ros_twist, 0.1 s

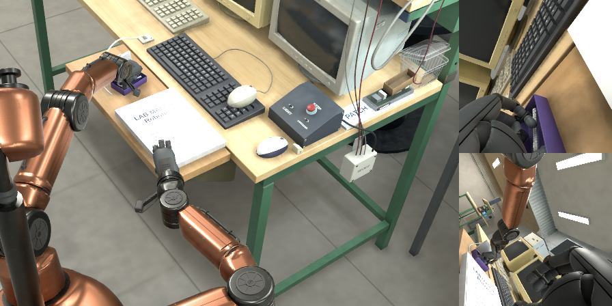R 438 235 128, 41 63 -66, 18 65 74, 24, tips 12 21 105, 18 58 105, 3 58 105, -10 58 102. L 593 652 8, 3 28 -96, -89 -42 -15, 15, tips 14 -20 91, 14 -59 92, 5 -37 62, -8 -34 55. Camera -230 -808 1399, 46 54 -71, 80 -59 8

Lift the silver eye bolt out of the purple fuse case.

right_twist: {linear: {x: 0.000, y: 0.000, z: 0.000}, angular: {x: 0.00, y: 0.00, z: 0.00}}
right_gripper: {position: 0.024}
right_thumb: {thumb_x: 0.000, thumb_y: 0.000, thumb_z: 0.000}
right_index: {index_x: 0.000, index_y: 0.000, index_z: 0.000}
right_middle: {middle_x: 0.000, middle_y: 0.000, middle_z: 0.000}
right_ring: {ring_x: 0.000, ring_y: 0.000, ring_z: 0.000}
left_twist: {linear: {x: -0.003, y: -0.001, z: 0.035}, angular: {x: 0.00, y: 0.00, z: 0.00}}
left_gripper: {position: 0.016}
left_thumb: {thumb_x: 0.000, thumb_y: 0.000, thumb_z: 0.000}
left_index: {index_x: 0.000, index_y: 0.000, index_z: 0.000}
left_middle: {middle_x: 0.000, middle_y: 0.000, middle_z: 0.000}
left_ring: {ring_x: 0.000, ring_y: 0.000, ring_z: 0.000}
